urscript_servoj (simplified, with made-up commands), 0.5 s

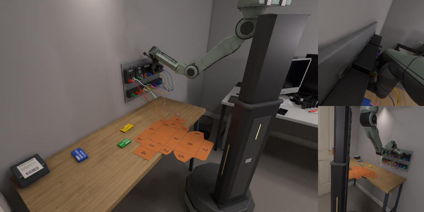R joints -45 41 75 -40 -101 93, 664 392 299, 26 19 -95, 58 -81 0, 3, tips 18 41 128, 24 71 132, 8 55 76, -14 52 67. Torso joints 785. Base. Camera -738 788 689, 85 -26 -45, -30 -95 0
servoj([-0.7871, 0.7134, 1.3062, -0.7038, -1.7591, 1.6145])
rq_move(249)
set_thumb([0.018, 0.041, 0.128])
set_index([0.024, 0.071, 0.132])
set_middle([0.008, 0.055, 0.076])
set_ring([-0.014, 0.052, 0.067])
set_torso([0.785])
set_base([0.000, 0.000, 0.0000])

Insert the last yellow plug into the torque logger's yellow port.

servoj([-0.7935, 0.6045, 1.4969, -0.7159, -1.7661, 1.5976])
rq_move(232)
set_thumb([0.020, 0.035, 0.128])
set_index([0.024, 0.077, 0.131])
set_middle([0.008, 0.053, 0.080])
set_ring([-0.014, 0.050, 0.071])
set_base([0.000, 0.000, -0.0003])
